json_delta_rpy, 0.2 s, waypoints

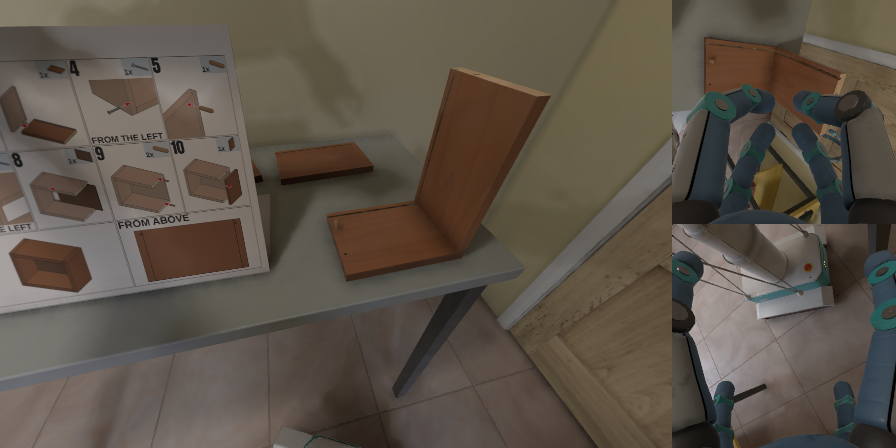R 350 -417 95, -30 63 -72, 37 -62 -69, 126, tips 0 -72 123, 72 0 123, 0 72 123, -72 0 123. L 444 127 321, 38 -43 -82, 91 2 41, 24, tips 0 18 123, 18 0 123, 0 -19 124, -18 0 123. Base. Head 13 42. Camera 156 19 282, 72 16 -67, 22 -98 0

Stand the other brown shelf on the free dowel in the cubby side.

{"right": {"position": {"x": -0.7, "y": -1.2, "z": -1.0}, "rotation": {"roll": 0.0, "pitch": 0.1, "yaw": 0.0}, "thumb": {"thumb_x": 0.0, "thumb_y": -1.0, "thumb_z": 0.1}, "index": {"index_x": 0.1, "index_y": 0.0, "index_z": 0.0}, "middle": {"middle_x": 0.0, "middle_y": -0.7, "middle_z": -0.3}, "ring": {"ring_x": -0.3, "ring_y": 0.0, "ring_z": -0.1}}, "left": {"position": {"x": 1.5, "y": -1.8, "z": -1.0}, "rotation": {"roll": 0.0, "pitch": 0.1, "yaw": 0.0}, "index": {"index_x": -0.1, "index_y": 0.0, "index_z": 0.0}, "middle": {"middle_x": 0.0, "middle_y": -0.1, "middle_z": 0.0}, "ring": {"ring_x": 0.4, "ring_y": 0.0, "ring_z": -0.6}}, "base": {"forward": 12.7, "left": 2.6, "turn_left": -4.9}}
